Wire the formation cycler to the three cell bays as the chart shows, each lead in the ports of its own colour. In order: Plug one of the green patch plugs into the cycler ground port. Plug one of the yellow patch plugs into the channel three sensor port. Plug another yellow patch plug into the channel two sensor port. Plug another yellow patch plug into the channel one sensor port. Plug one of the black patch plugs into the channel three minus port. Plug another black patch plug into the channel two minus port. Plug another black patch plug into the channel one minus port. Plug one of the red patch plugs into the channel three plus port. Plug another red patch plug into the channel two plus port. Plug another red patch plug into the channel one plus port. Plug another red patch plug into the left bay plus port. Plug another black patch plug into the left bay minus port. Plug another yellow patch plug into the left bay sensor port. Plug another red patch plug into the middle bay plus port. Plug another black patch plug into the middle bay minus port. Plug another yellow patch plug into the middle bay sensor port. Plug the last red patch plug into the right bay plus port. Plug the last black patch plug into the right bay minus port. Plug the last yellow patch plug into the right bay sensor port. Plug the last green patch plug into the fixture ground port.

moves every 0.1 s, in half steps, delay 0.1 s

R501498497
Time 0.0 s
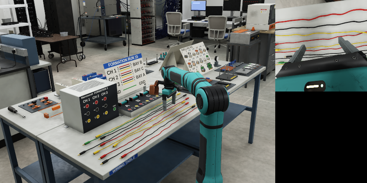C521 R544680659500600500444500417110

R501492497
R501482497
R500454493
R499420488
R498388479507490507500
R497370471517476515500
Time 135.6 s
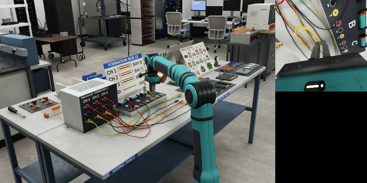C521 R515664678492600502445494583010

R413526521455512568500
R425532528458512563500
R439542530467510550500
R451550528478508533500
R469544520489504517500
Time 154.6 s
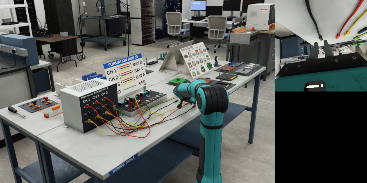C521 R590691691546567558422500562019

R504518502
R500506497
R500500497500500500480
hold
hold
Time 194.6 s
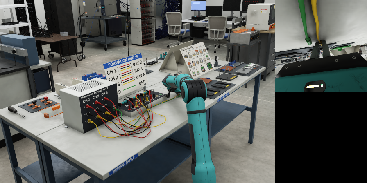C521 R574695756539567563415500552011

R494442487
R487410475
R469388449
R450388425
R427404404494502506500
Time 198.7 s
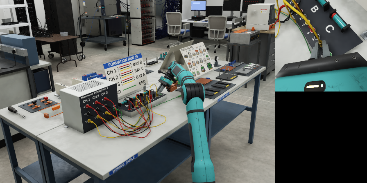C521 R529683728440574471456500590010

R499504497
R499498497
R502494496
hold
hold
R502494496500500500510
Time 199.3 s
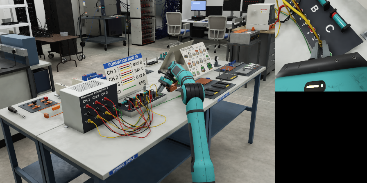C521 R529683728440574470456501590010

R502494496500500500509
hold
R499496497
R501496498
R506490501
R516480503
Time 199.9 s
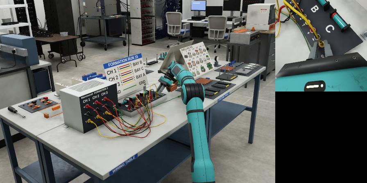C521 R529683728440575471456500590019

R540458513504498497500
R566442521509496491500
R580440523524492474500
R578452519537486456500
R568466512549480444500
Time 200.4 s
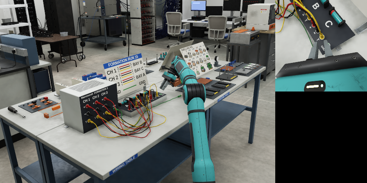C521 R537675731443578472455499589019

R561476509551480439500
R559486507553480439500
R556492506553480437500
R552500503555478436500
R547506501555478436500
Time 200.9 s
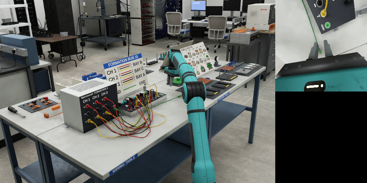C521 R553670735489599504439490578019

R543514500555478436500
R541522500554480438500
R535532497552480439500
R530542495550482442500
R521558494538484458500
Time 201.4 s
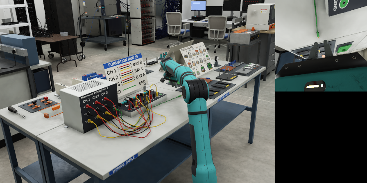C521 R564674736531584545423494563019

R515568496523490475500
R509556496511494487500
R505534497504498495500
R502512496
hold
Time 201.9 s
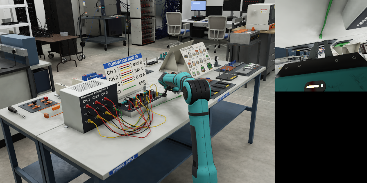C521 R567686736542567561418500557019

hold
hold
hold
R503498505
R510502515
R519512528500496500500
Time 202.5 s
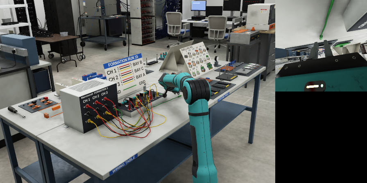C521 R568687736542567561418500557019

R527522535
R525530534
R518536524500498500500
R509530511
R504516502
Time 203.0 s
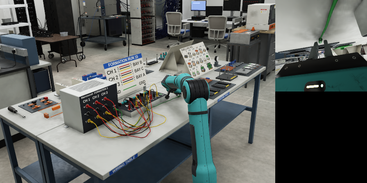C521 R572693743541567561417500555019

R501506497
R501500497503500501480
hold
R501500497500500500500
hold
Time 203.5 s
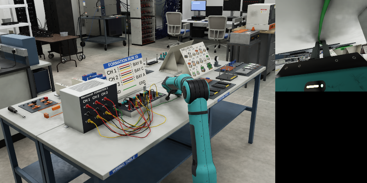C521 R573695744541566563416500555011

R499498498
R499490498
R498476497
R492440491
R480406480
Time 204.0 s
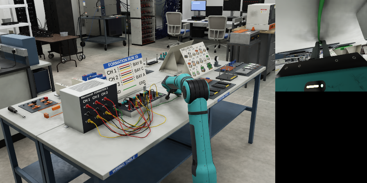C521 R572693744541567562416500555010

R452384462
R427386447496502505500
R415408446481508522500
R417434454464514540500
R428460469452518554500
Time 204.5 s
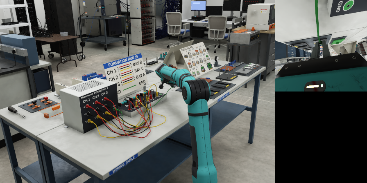C521 R559671734538573557418497557010

R436472480447520560500
R445478487445520563500
R451484492445520562500
R458490498445520562500
R462496505445522561500
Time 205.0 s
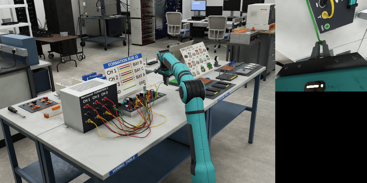C521 R545665731503598518432489572010

R469504510444522562500
R474510513444522563500
R481516516445520561500
R486524517450520558500
R489540519460516546500
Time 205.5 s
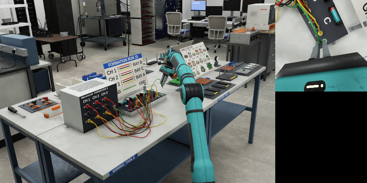C521 R538667734457588481450494586010

R489550515473512533500
R491544509485506517500
R496528503494502508500
hold
hold
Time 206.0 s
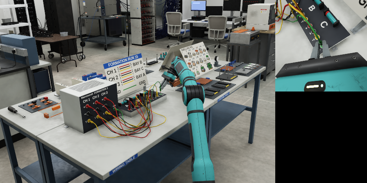C521 R536676737440574470456500590010

hold
R501498498
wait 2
R500500496501500498500
R500502496
R500506496501500498500
R499508497
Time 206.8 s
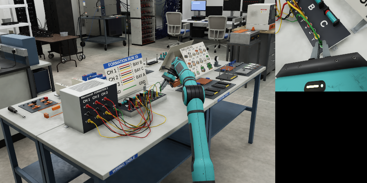C521 R536677737440575471456500590010

R499510497
R499510497
R502510496
R502510496
R502512496
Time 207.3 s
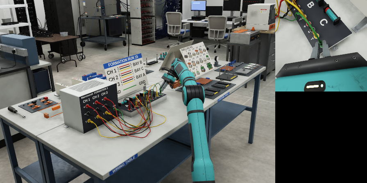C521 R536680737441575471456500590010

R500512496
R500514496
R500512496
R500516496
R499516497
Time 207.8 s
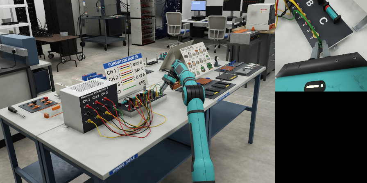C521 R536682737440575472456499590010

R499516497
R500506496
R500500496
R500496496
R500494496
hold
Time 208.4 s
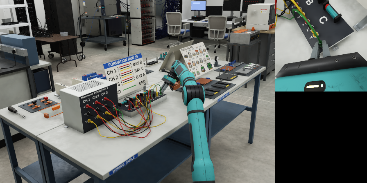C521 R536683737440575471456500590010

hold
R500494496500500500510
R500494496500500500509
hold
R501496498
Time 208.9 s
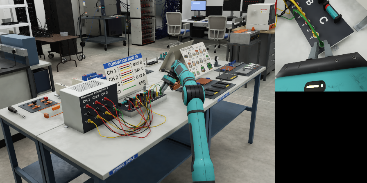C521 R536683736441575471456500590019

R503494499
R506488501
R514476503
R530446508
R542412509
R546380496503498499500
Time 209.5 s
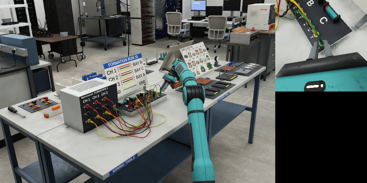C521 R538680737441575471456500590019

R538366476509492500500
R522372455526476502500
R508392444541462503500
R500416438554452502500
R494432436557450501500
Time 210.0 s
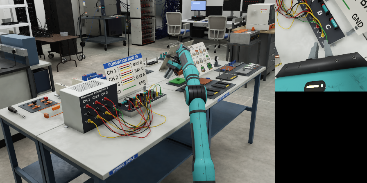C521 R546653733444579475446488583019

R492440433557448502500
R488446428558448503500
R486450422559448502500
R484452416559450501540
R482454410557450502540
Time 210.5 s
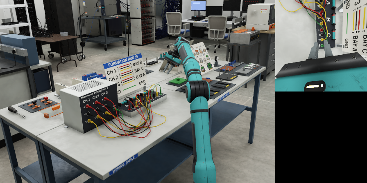C521 R543640718449586490420457542019

R480460407556450502540
R479464402558450503540
R477466400559452502540
R479470395558452502540
R479474395557452501500
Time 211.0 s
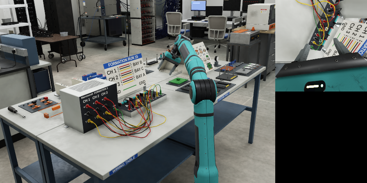C521 R539631697448585510415450486091

R479480396556450500500
R478482396556450501500
R479488399556450500500
R479490399556450502500
R480496402555450503500
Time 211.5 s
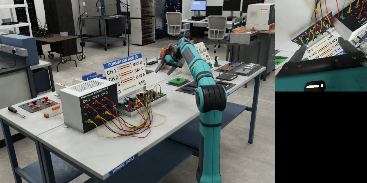C521 R533627674441577524431467435110

R482500407552452502500
R484506416543460501500
R486510429533470501500
R492512453519484502500
R497510473
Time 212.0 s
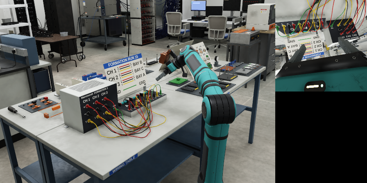C521 R529628654430565529459497409110

R501506491502498499500
hold
hold
hold
hold
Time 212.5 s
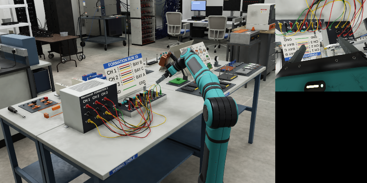C521 R529630651429564530462500408110

hold
hold
hold
hold
hold
